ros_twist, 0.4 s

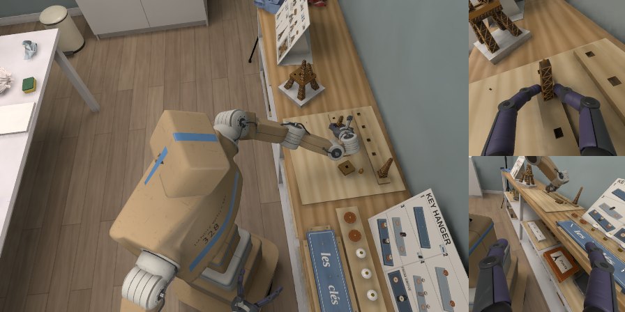R 270 -94 124, 11 94 -33, 98 -5 19, 126, tips 0 -74 146, 0 74 147. L 338 704 44, -31 74 -59, 95 28 -14, 18, tips 0 18 146, 0 -17 147. Base. Camera 386 -290 1381, -28 43 -86, 91 41 -9

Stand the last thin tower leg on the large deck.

right_twist: {linear: {x: 0.000, y: 0.000, z: 0.000}, angular: {x: 0.00, y: 0.00, z: 0.00}}
right_gripper: {position: 0.126}
right_thumb: {thumb_x: 0.000, thumb_y: 0.000, thumb_z: 0.000}
right_index: {index_x: 0.000, index_y: 0.000, index_z: 0.000}
left_twist: {linear: {x: 0.000, y: 0.000, z: 0.000}, angular: {x: 0.00, y: 0.00, z: 0.00}}
left_gripper: {position: 0.001}
left_thumb: {thumb_x: 0.000, thumb_y: -0.036, thumb_z: -0.016}
left_index: {index_x: 0.000, index_y: 0.057, index_z: -0.028}
cmd_vel: {linear: {x: 0.000, y: 0.000}, angular: {z: 0.000}}
